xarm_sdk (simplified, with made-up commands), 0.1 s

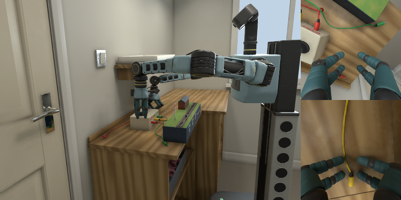R 600 -315 -2, 4 8 -100, 90 -45 -1, 24, tips 19 -20 109, 19 20 109, -19 20 109, -19 -20 109. L 595 206 123, 3 2 -100, -31 95 0, 30, tips 19 23 131, 19 -23 131, -19 -23 131, -19 23 131. Base. Camera 399 1214 418, 14 -97 -21, -99 -14 -3
right.set_servo_cartesian([599.9, -314.7, -2.3, -179.7, -5.2, 63.5])
right.set_gripper_position(179)
right.move_thumb(18.6, -19.7, 108.8)
right.move_index(18.6, 20.1, 108.9)
right.move_middle(-18.6, 20.2, 109.2)
right.move_ring(-18.6, -20.0, 109.4)
left.set_servo_cartesian([594.8, 205.7, 123.3, 179.8, 2.1, -162.0])
left.set_gripper_position(227)
left.move_thumb(18.8, 23.2, 130.8)
left.move_index(18.6, -22.9, 131.5)
left.move_middle(-18.6, -23.0, 131.1)
left.move_ring(-18.6, 23.0, 131.0)
base.move(0.0, 0.0, 0.0)

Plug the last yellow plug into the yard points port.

right.set_servo_cartesian([595.3, -323.4, -7.2, -179.6, -5.2, 63.6])
right.move_thumb(18.6, -19.6, 108.9)
right.move_index(18.6, 20.3, 109.2)
right.move_middle(-18.6, 20.5, 109.4)
right.move_ring(-18.6, -20.6, 109.6)
left.set_servo_cartesian([594.9, 205.6, 123.2, 179.8, 2.2, -162.0])
left.move_thumb(18.9, 22.6, 131.5)
left.move_index(18.6, -23.3, 131.8)
left.move_middle(-18.6, -23.3, 131.2)
left.move_ring(-18.6, 23.3, 131.0)
